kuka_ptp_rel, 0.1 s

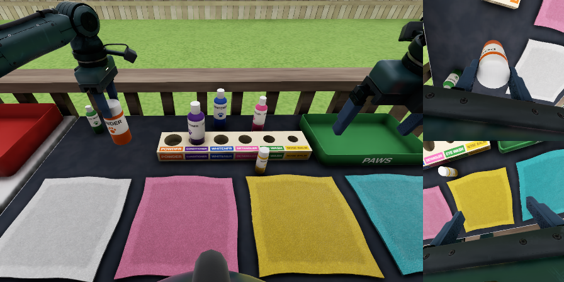R joints 81 63 -52 117 92 -113 52, 406 -293 253, 17 0 -98, -1 -100 0, 110. L joints 96 34 -89 61 92 -97 -63, 589 273 178, -1 0 -100, -100 0 1, 51. Torso joints 348. Base. Head 0 42. Camera 113 0 482, 74 0 -67, 0 -100 0

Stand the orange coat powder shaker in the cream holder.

L: PTP_REL {A1 -0.17, A2 -1.67, A3 0.32, A4 -0.54, A5 -0.12, A6 -0.07, A7 1.14}
L: GRIP(46.1)
